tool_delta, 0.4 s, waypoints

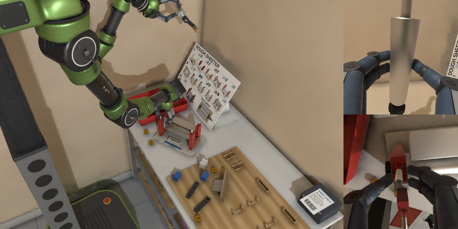R -41 1129 1153, 2 100 -1, 85 -2 -53, 20, tips 0 -19 144, 12 18 146, -12 18 146. L 19 633 1347, 94 17 31, -16 98 -5, 29, tips 0 24 144, 12 -22 146, -12 -22 146. Base. Camera 1223, 0 69 73, 100 0 0

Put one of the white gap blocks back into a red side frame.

R500501469500500500506t500497500i500503500m500503500 L500499499500500500485t500470486i500525490m500525490 B500500500
